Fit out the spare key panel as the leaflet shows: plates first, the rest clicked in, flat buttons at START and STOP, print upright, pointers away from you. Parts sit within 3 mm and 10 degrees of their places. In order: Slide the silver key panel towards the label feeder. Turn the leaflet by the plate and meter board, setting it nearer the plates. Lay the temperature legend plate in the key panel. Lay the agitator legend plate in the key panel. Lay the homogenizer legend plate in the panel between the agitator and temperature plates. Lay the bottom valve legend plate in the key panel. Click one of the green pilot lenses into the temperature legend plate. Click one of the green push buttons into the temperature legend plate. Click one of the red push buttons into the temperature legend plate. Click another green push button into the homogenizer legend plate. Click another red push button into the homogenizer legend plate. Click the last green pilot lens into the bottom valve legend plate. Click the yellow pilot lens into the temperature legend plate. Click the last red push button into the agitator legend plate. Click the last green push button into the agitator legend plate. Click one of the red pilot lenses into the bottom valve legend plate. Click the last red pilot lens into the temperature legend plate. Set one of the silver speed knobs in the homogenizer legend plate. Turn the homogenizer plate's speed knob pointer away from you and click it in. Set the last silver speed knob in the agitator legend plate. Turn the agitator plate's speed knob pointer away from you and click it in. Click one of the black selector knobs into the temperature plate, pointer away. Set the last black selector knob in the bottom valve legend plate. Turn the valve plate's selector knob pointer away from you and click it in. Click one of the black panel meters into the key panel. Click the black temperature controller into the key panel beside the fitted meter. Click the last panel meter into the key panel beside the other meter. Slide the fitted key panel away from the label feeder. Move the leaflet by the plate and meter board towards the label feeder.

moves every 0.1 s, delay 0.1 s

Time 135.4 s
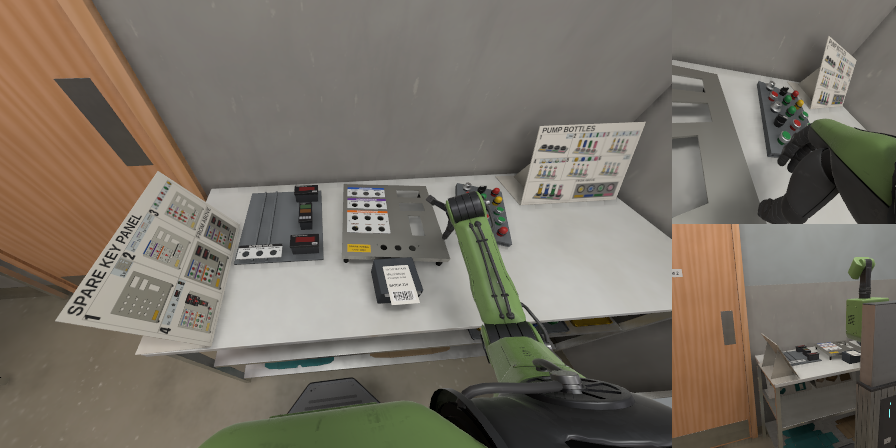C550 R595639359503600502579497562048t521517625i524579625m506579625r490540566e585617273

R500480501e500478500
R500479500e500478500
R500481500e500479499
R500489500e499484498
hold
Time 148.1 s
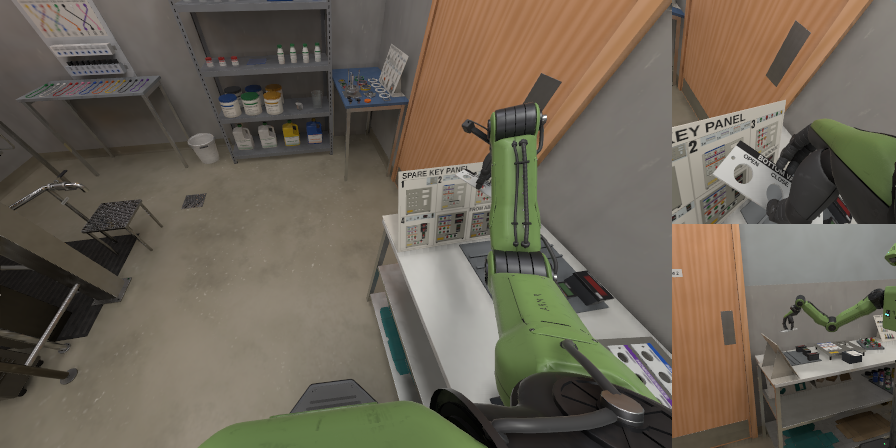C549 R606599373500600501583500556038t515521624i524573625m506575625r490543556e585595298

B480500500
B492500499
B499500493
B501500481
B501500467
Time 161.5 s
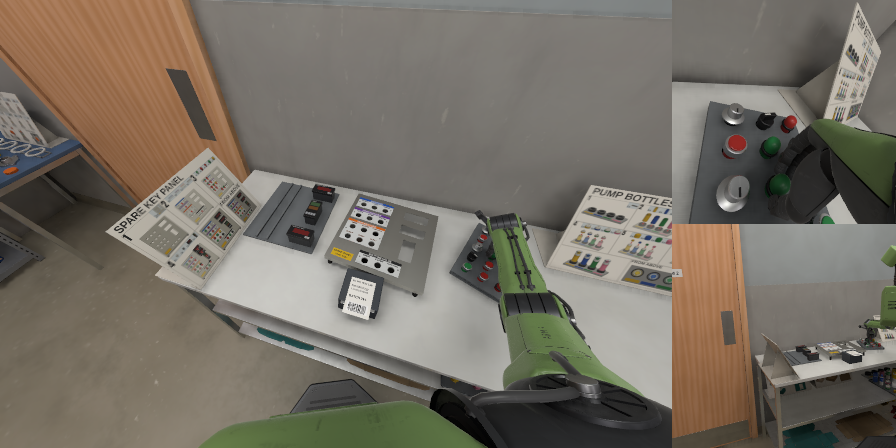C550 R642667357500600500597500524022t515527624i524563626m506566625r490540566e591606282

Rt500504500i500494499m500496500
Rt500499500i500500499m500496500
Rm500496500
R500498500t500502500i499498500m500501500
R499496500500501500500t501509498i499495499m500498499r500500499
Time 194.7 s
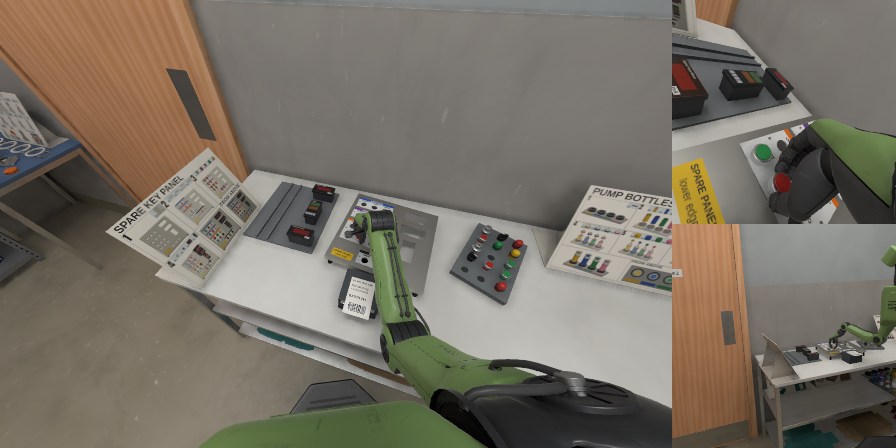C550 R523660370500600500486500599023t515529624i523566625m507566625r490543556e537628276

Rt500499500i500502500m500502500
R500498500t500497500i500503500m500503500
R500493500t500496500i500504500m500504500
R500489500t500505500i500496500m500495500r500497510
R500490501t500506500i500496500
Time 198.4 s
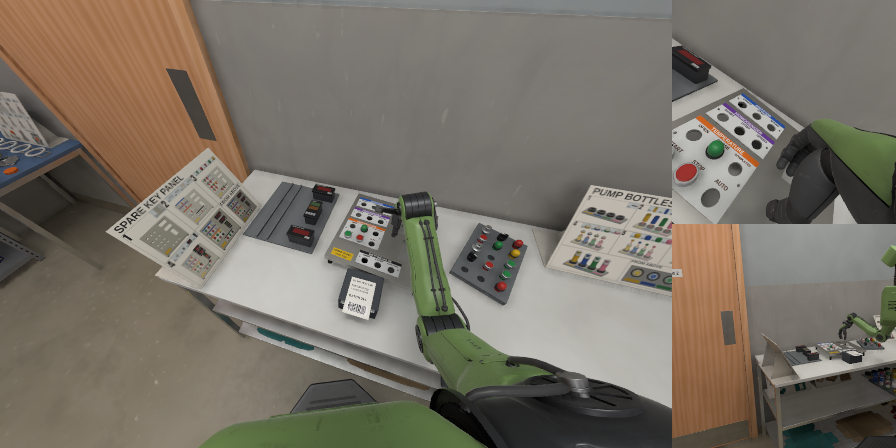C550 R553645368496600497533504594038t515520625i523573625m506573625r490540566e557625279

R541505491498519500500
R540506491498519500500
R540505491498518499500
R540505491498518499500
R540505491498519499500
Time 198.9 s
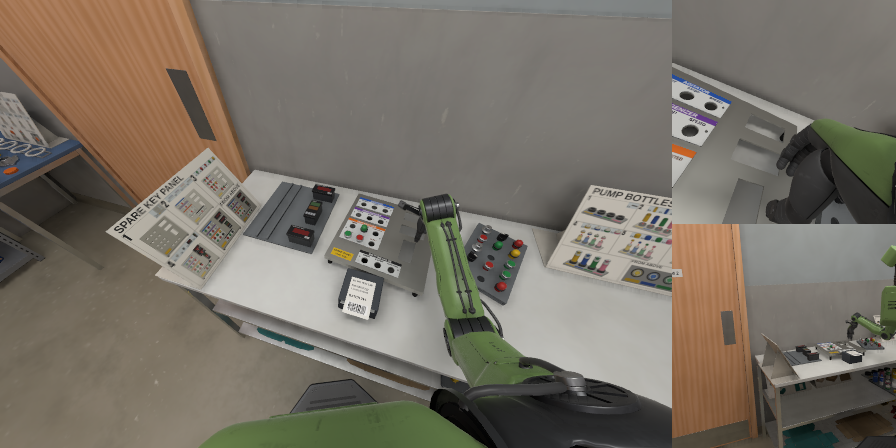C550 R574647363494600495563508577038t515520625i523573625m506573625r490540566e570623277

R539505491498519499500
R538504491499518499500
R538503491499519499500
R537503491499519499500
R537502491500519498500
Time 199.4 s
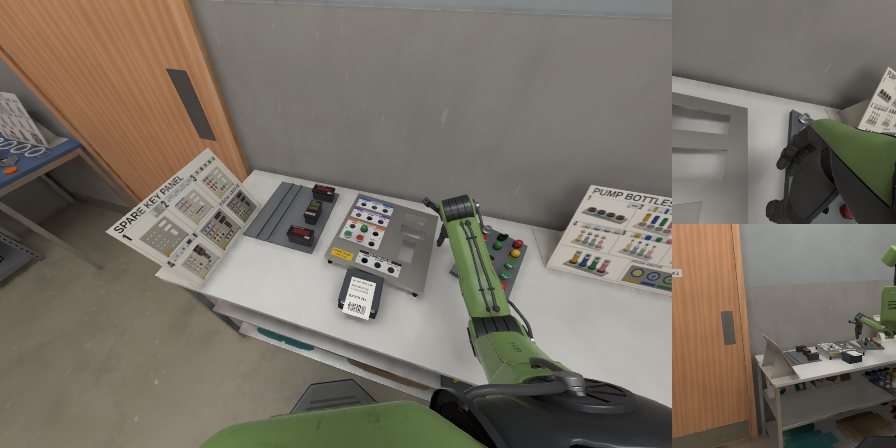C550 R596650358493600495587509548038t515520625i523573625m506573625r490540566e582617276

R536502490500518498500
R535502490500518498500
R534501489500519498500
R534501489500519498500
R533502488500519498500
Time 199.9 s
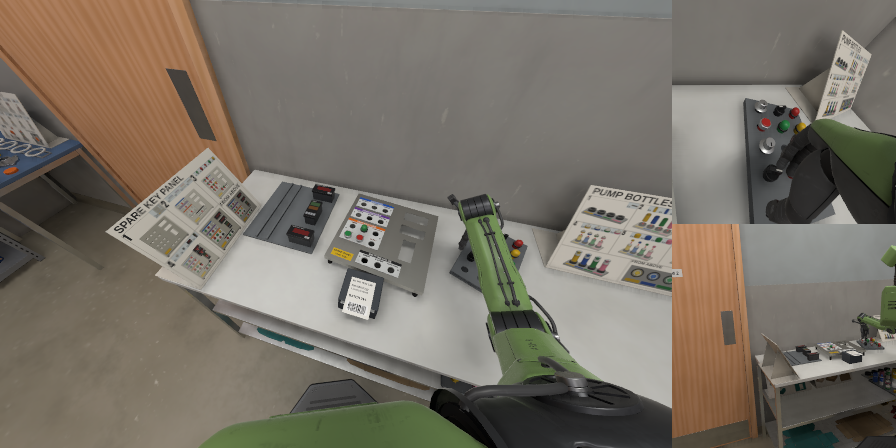C550 R614651353494600497599506516038t515520625i523573625m506573625r490540566e589612277

R533502487500519498500
R532502485500518497500
R531503484500518497500
R530505483500518497500
R529506483500518497500
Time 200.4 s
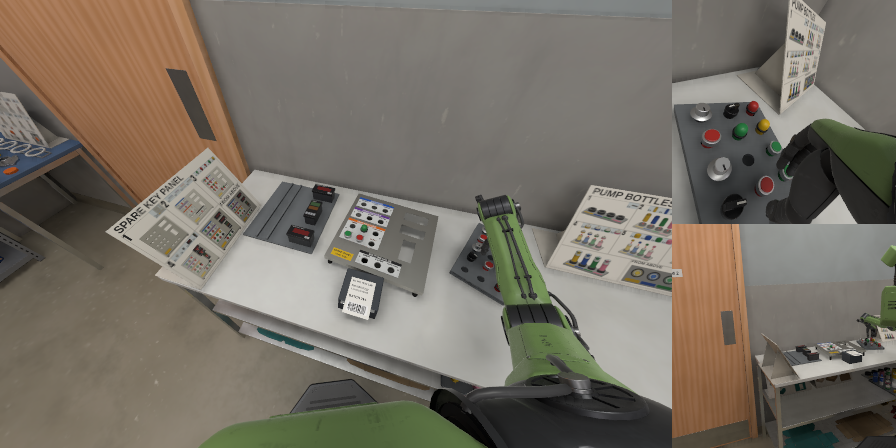C550 R632653346497600499598502482038t515520625i523573625m506573625r490540566e594607278

R525508483500516498500
R521510484500513498500
R515513487500509498500
R510514490500505499500
R505510494
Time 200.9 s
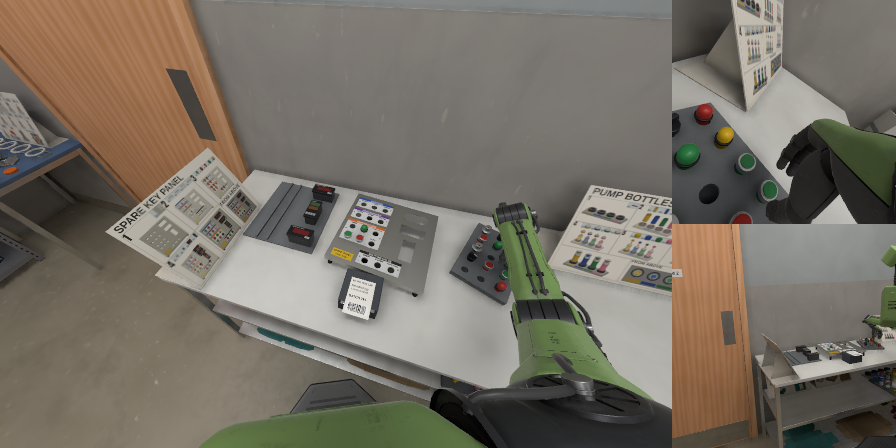C550 R642657339500600499592500460038t515520625i523573625m506573625r490540566e595605279

hold
R500500500500500500500
hold
hold
R499508500500497500500
R500515500500494500500
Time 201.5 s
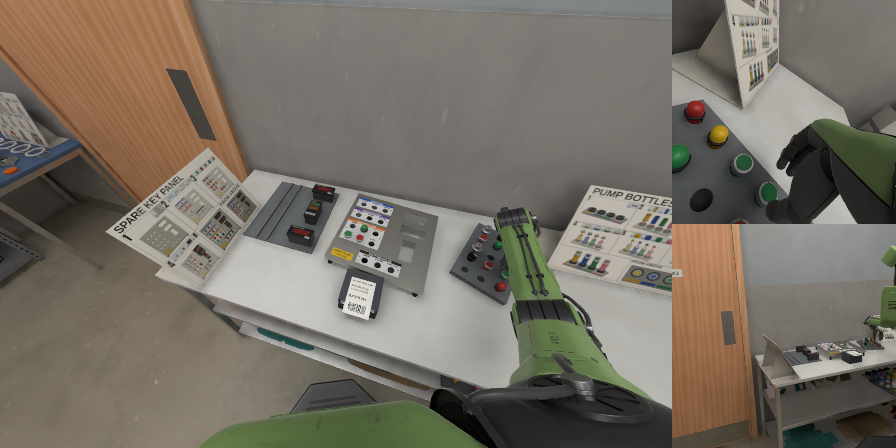C550 R644660338500600499591499458038t515520625i523573625m506573625r490540566e595606278

R500518500500493500500
R500515501501493500500t500506500i500497500m500495500
R499511500500495500500t500507500i500496500
R499506500i500496500m500495500
R500502501500499500500t500505500i500496500m500495500
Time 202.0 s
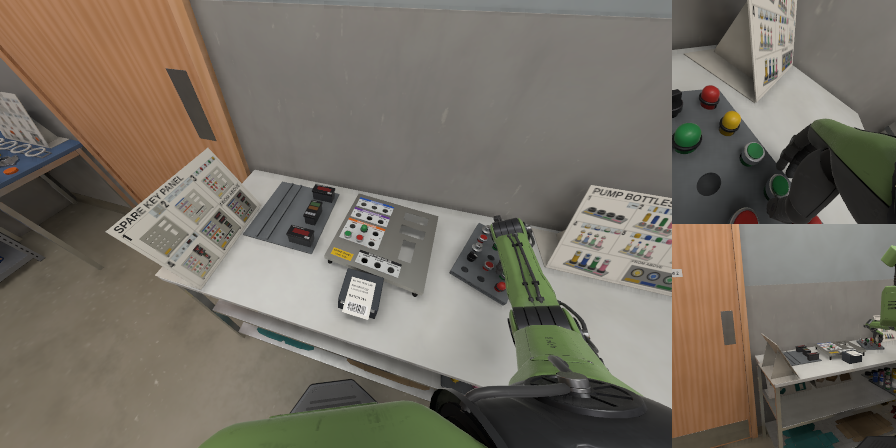C550 R644668338500600499595500468029t515525625i523570625m506569625r490540566e594608276

Rt500505500i500496500m500495500
Rt500505500i500496500m500494500
Rt500501499i501500500m500499499
Rt500507498i500498499m500497498r500500499
Rt501513496i499496499m500495497r500500497
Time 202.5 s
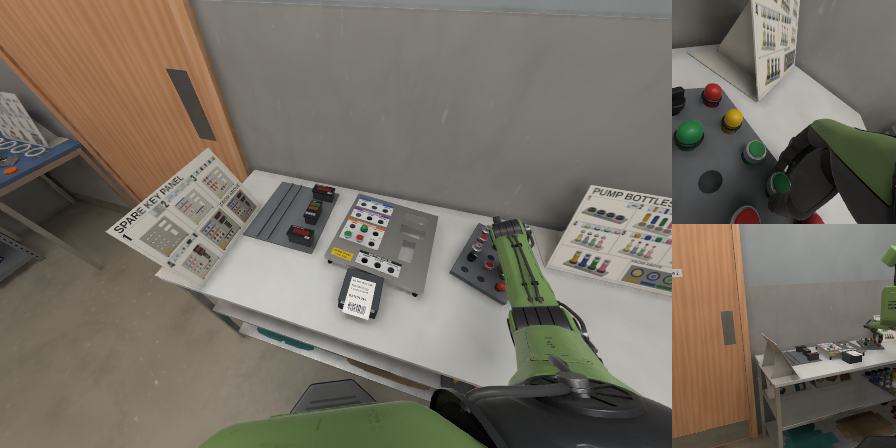C550 R644668338500600500595500469025t515527625i524567625m506566626r490540566e594608277

Rt501516495i499494498m500492497
R499498500t501515496r500500497
R499496500500501500500t501513496i499493498r500500497
R500493500500502499500
R500491500500502499500r500500497
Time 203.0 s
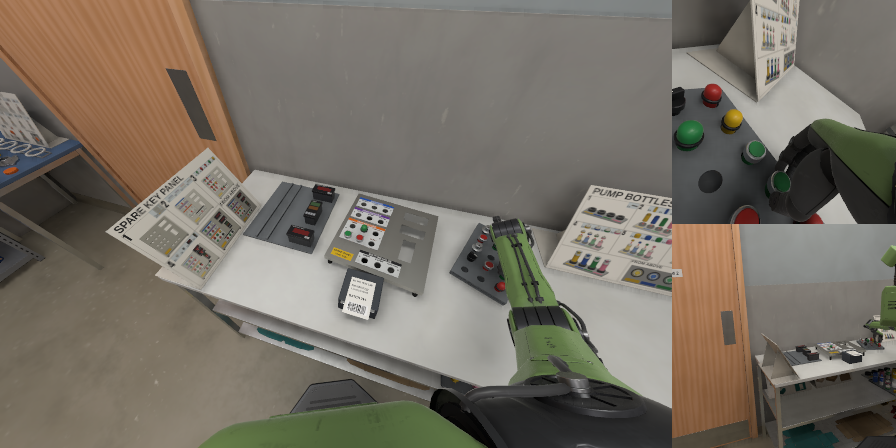C550 R644668338500600499595500469022t515529624i524567625m506566625r490540562e594608276

R500489500499502499500
R500487500499503500500i499494499r500501497
R500483500499504499500
R498479502
R492475509500498500500r500501498
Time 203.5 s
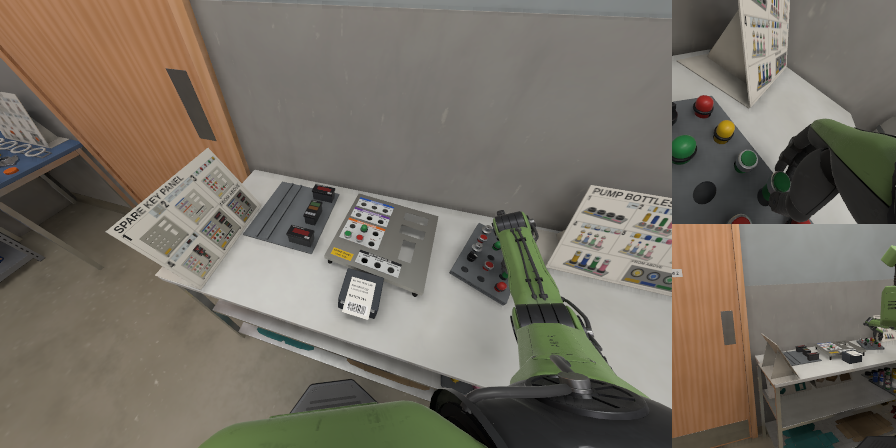C550 R644661338501600499593499464022t516529624i524567625m506565625r490541558e596606277

R485473517500492501500
R478476524501487502500
R473482527501483503500r500502499
R470487527501482503500
R469489526501481503500
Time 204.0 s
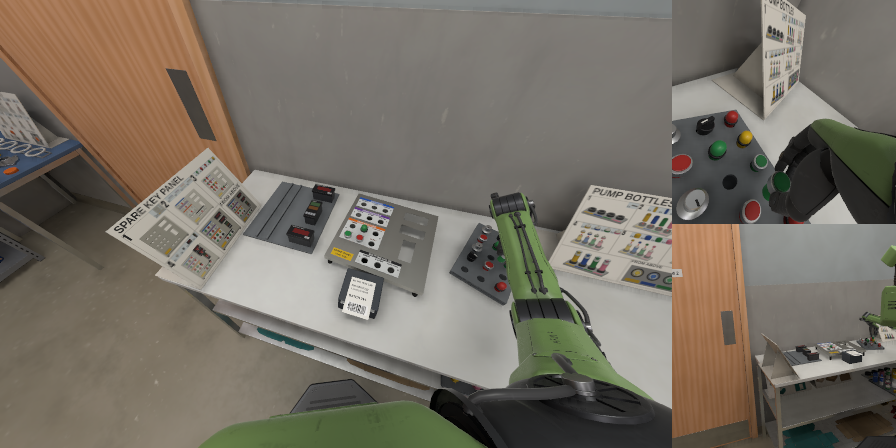C550 R634648348498600500599502483022t516529624i524567625m506565625r490543556e594606280

R468491525501481503500
R467493524501482503500
R466494523501482503500
R466494522501481502500
R465495522501481502500
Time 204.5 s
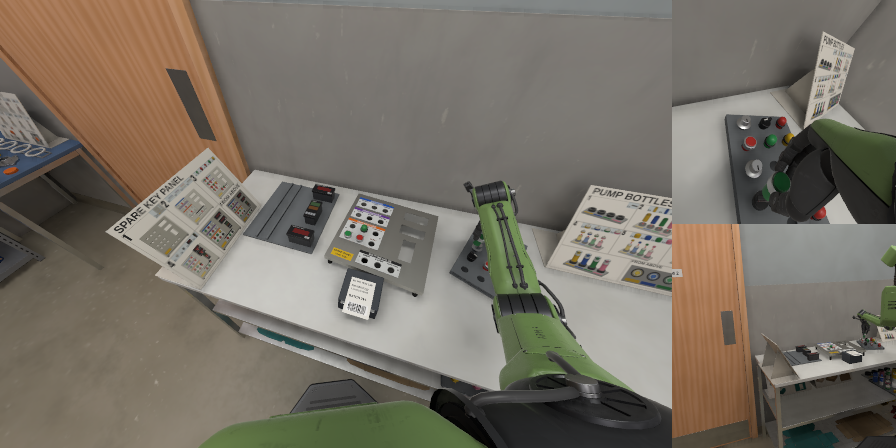C550 R618645360493600500599507513022t516529624i524567625m506565625r490544555e588608283

R464496521501482502500
R463497520501482502500
R463498520501481502500
R462498520500481501500
R462498519501481501500
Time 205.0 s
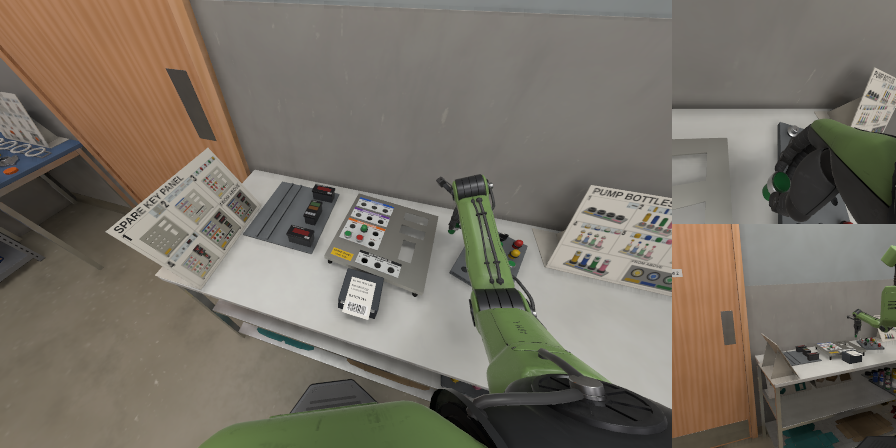C550 R598642371490600498586509549022t516529624i524567625m506565625r490544555e578612288

R461497519501482501500
R460497519501482501500
R459497519501481501500
R459497519502481500500
R459496519502481500500
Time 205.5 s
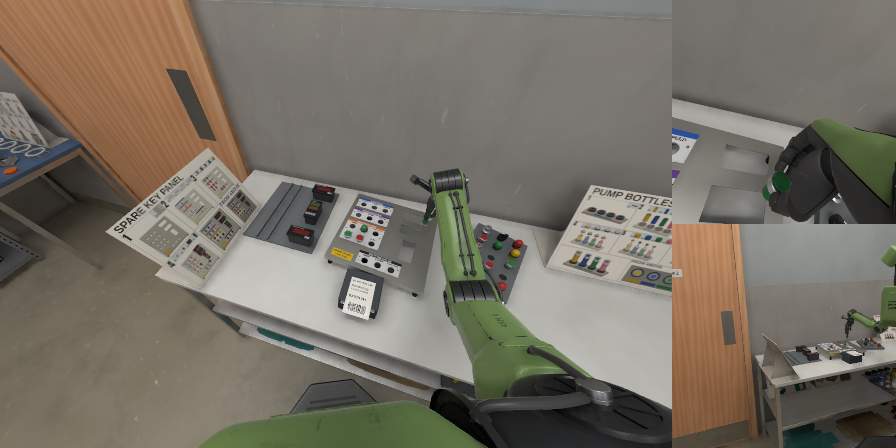C550 R579641380490599496567510573022t516529624i524567625m506565625r490544555e569612293

R458496518502482500500
R458494519502482499500
R458494519502481499500
R457492518502481498500
R456492517503482498500
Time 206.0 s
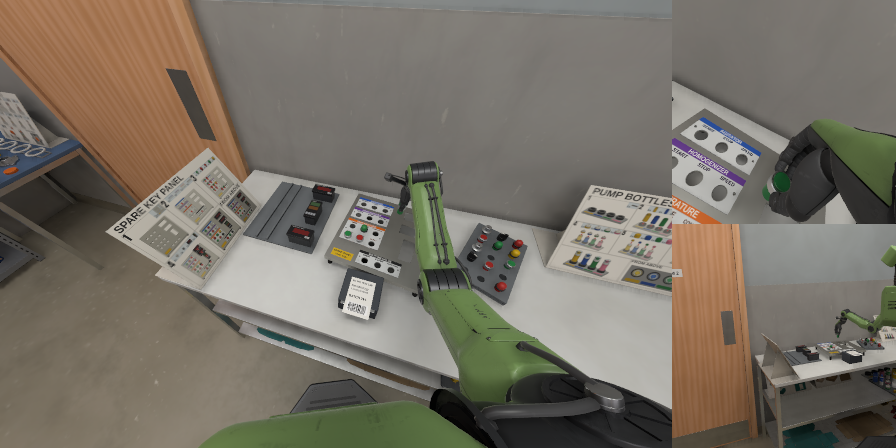C550 R556638391493600496535506593022t516529624i524567625m506565625r490544555e553610300

R455491516503482498500
R455491515503482498500
R457492514502483498500
R460494511502485498500
R465495508501487498500
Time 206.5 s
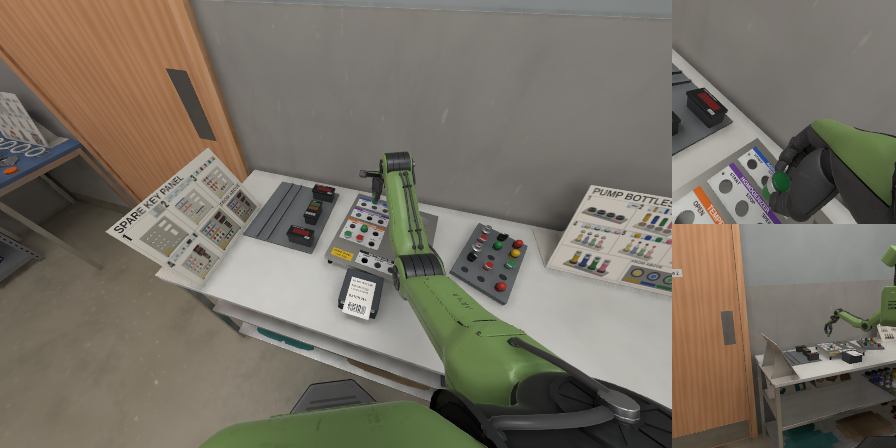C550 R536634399498600499506501600022t516529624i524567625m506565625r490544555e543606305

R472497505501489498500t500513497i499493498
R484498503
hold
R499500500
hold
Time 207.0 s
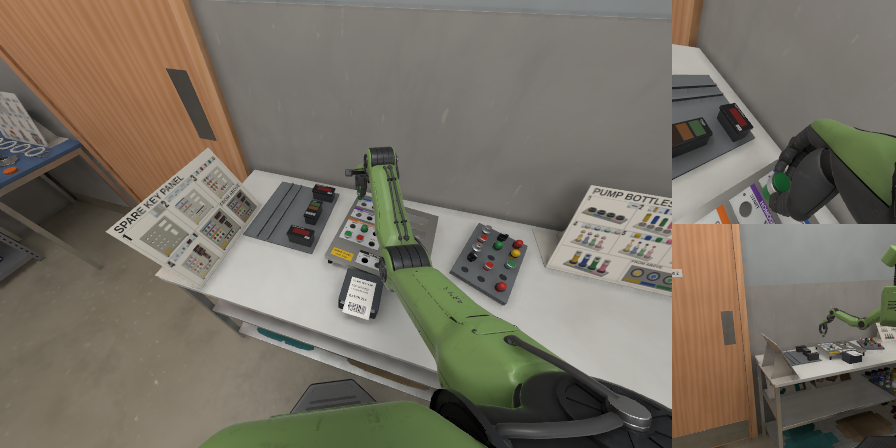C550 R524633401500600500491500600022t515529624i524566625m506565625r490544555e537602307

R499500499500500500500
hold
R500502500
R500508500e500507501
R500516500e500516501
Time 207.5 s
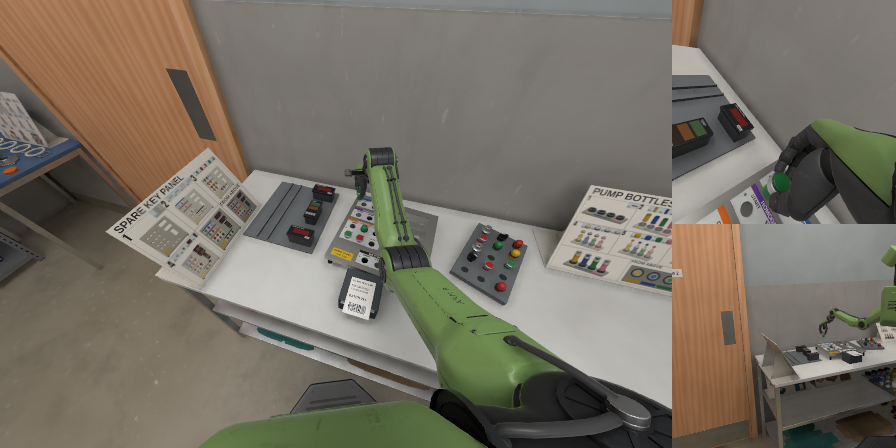C550 R524633401500600500491500600022t515529624i524566625m506565625r490544555e537603307

R500523500e500522500
R500525500e500522500
R500524500e500521500
R500521500e500520500
R500519500e500520501
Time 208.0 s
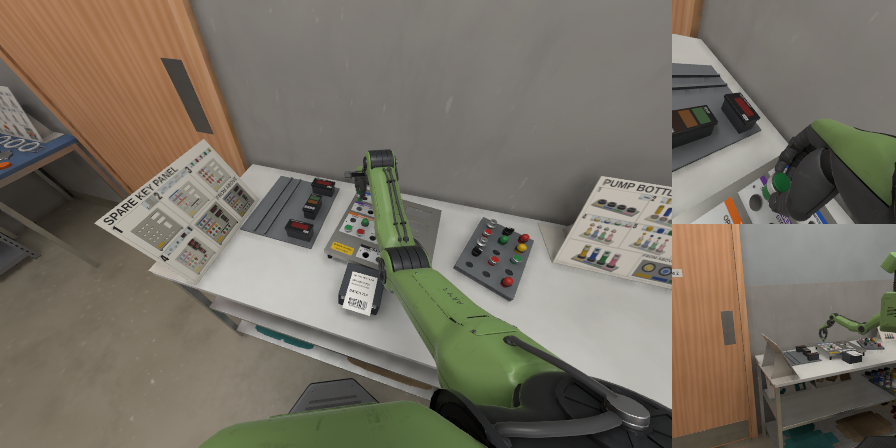C550 R524635401500600500491500600022t515529624i524566625m506565625r490544555e536604307

R500519500e500520501
R500515500e500519501
R500507500e500512502
hold
hold
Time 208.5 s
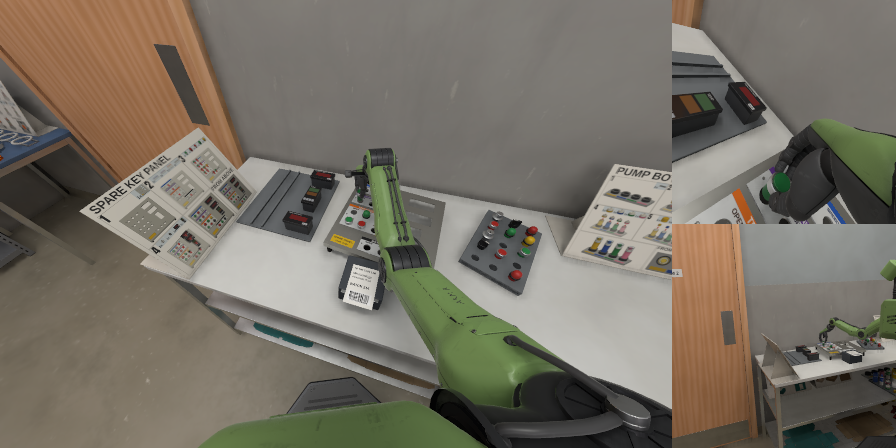C550 R524633401500600500491500600022t515529624i524566625m506565625r490544555e536603307

hold
hold
hold
R501503500
R502504500
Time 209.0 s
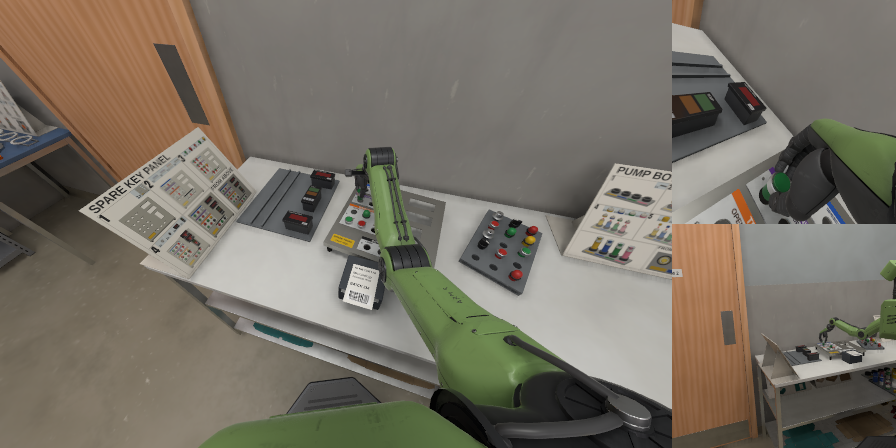C550 R524633401500600500491500600022t515529624i524566625m506565625r490544555e537603307

R502505499499501500500
R501506500
R500506500500500500500
R500505500
R500505500
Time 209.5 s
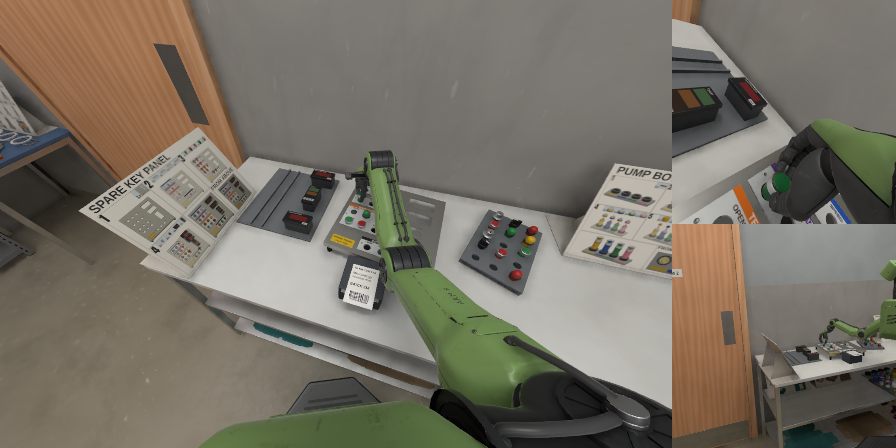C550 R525636401500600500492500600022t515529624i524566625m506565625r490544555e537603306

R500506500
R500507499
R500507499
R500506500t501511497i499494498m500494498
R500506500t501509498i499495499m500496499
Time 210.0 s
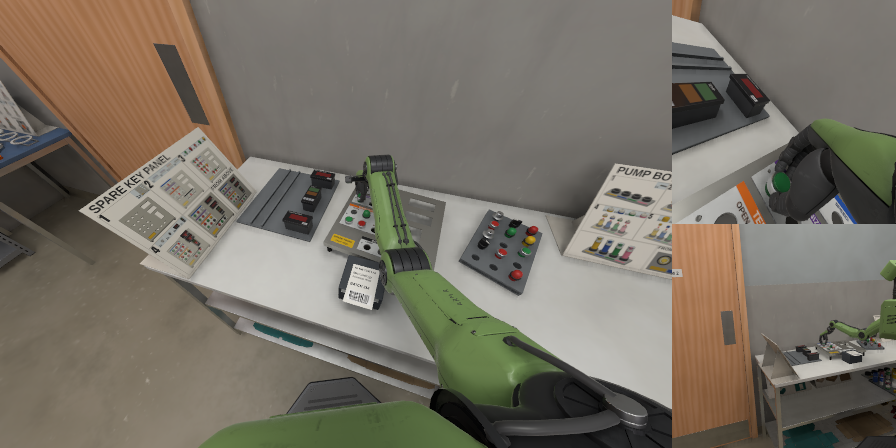C550 R524639401500600500492500600022t515529624i524566625m506565625r490544555e537604306

R500506500
hold
hold
hold
Rt500506499i499497499m500497499
Rt500501500i500499500m500499500
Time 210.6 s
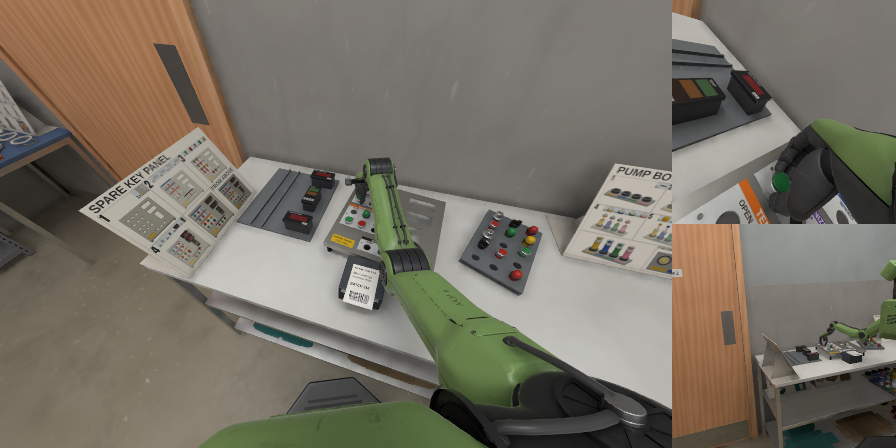C550 R524641401500600500492500600023t516529624i524567625m506566626r490544555e537604306

Rt500499500i500501500m500501500
R500498499t500498500i500502500m500503500
R500493499t500497500i500504500m500504500
R500489500t500506500i500499500m500499500r500497511
R500489501t500506500i500500501m500499500
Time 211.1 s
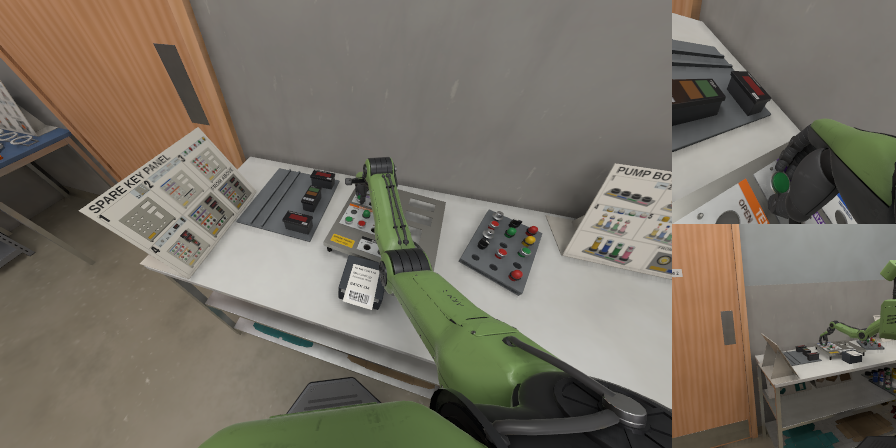C550 R524640401500600500492500600028t515526625i524570625m506569626r490544555e537604306

R499493502i500501500
Rt500505500i500501500
Rt500505500
Rt500505500
Rt500505500
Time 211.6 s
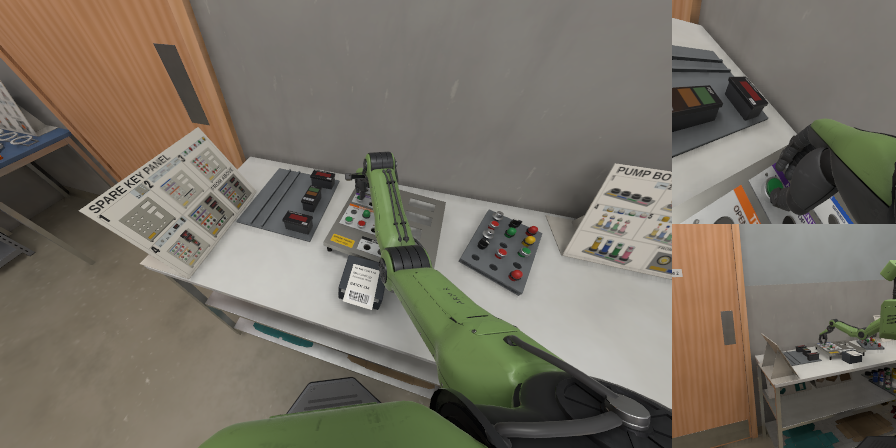C550 R524637402500600500492500600019t516535625i524570626m506568626r490541566e537603307

R500502500t499505500
R500504500t499505500
R500507500t500502499i500498500m500497499
R500509500t501507497i500495499m500494498r500500499
R500511500t501508497i500494499m500494498r500500497
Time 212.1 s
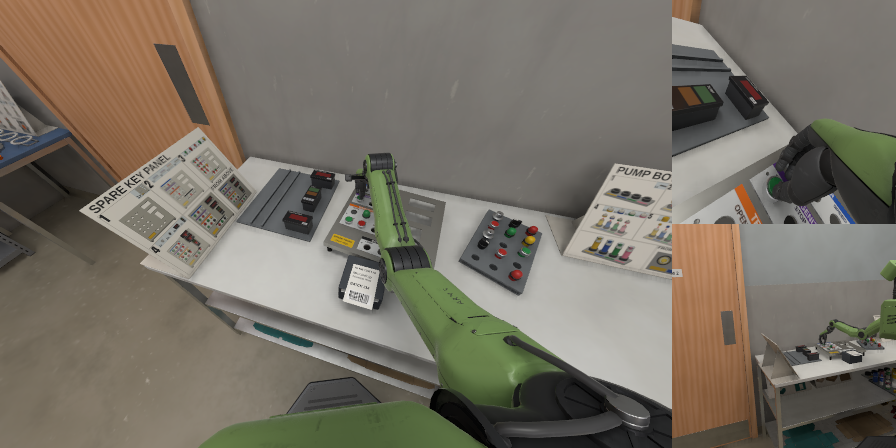C550 R524638402500600500492500600014t515540625i524570626m506567626r490541566e537603307

R500514500t501509497m500496499
R500517502t502510497i499497499m500497499r500500497
R500519502t502511496r500500497
R500519502t502512496i500498500m500496499
R500519502t502513496i500498500r500500497
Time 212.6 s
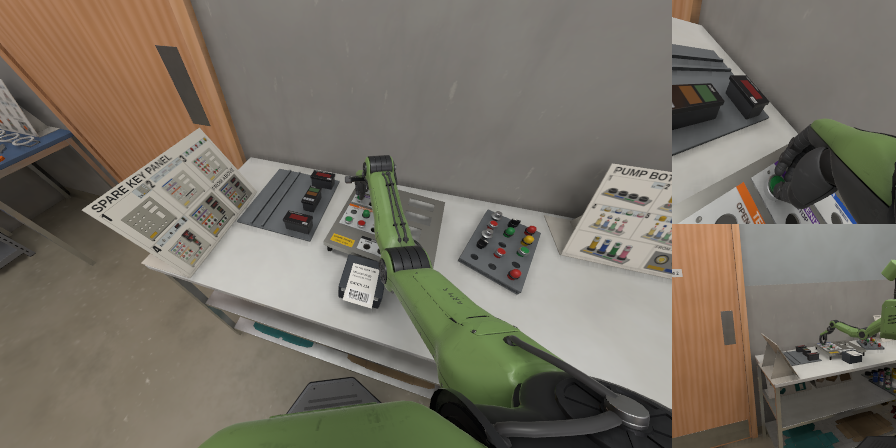C549 R524639403500600501492499600007t514541624i523563624m506563624r490541562e537603309

Rt502514495
Rr500501497
R500519502r500501497
R500521502
R500523502r500501498
